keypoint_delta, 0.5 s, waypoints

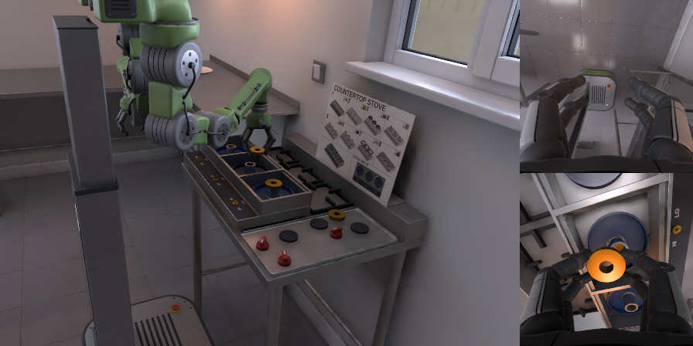R 21 588 1423, 0 100 -1, -98 0 -21, 38, tips 19 -27 146, 18 27 146, -18 27 146, -18 -26 146. L -480 608 1623, 0 100 0, 87 0 49, 60, tips 18 38 147, 18 -38 146, -18 -38 146, -18 38 146. Base. Camera 728, 2 43 90, 100 -5 0

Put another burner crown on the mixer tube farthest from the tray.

R419507624486500500515500506t500516495i501478493m501479493r501522493 L499500500505500503497500498t500500500i500499501m500499501r500501501 B500500500
